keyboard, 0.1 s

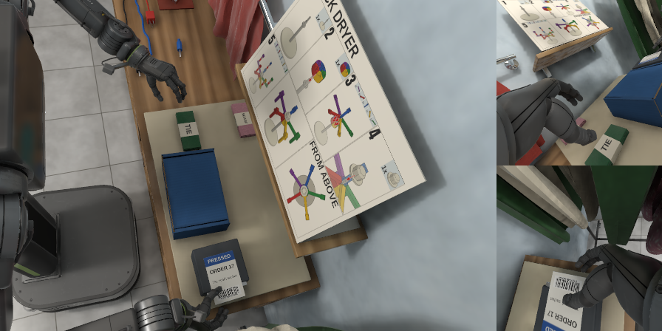R 111 950 79, 62 44 65, 26 67 -70, 50, tips 13 8 105, 20 70 105, 5 71 105, -8 34 56, -18 33 50. L -47 893 593, 42 82 -39, -81 53 25, 54, tips 13 -6 104, 20 -73 105, 5 -73 105, -8 -34 55, -18 -33 50. Base. Camera 1056, 17 90 41, 98 -18 0

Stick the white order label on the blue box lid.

R> w1 x1 L> x1
